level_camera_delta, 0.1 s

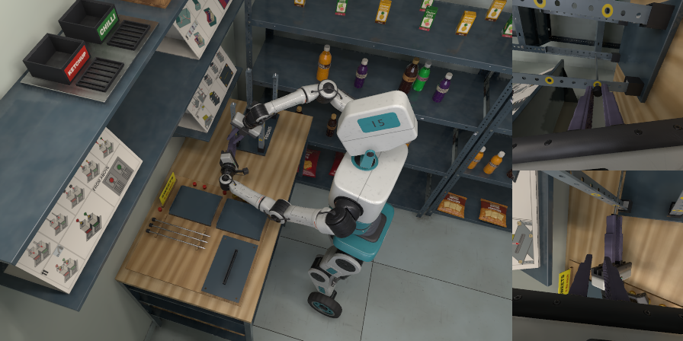R -120 1498 1162, -48 86 15, 83 50 -25, 22. L -124 1612 1246, 9 5 99, 25 97 -7, 17. Base. Camera 1727, -1 83 55, 100 1 0

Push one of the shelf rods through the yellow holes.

R500500500 L500499503500500500483 B500500500
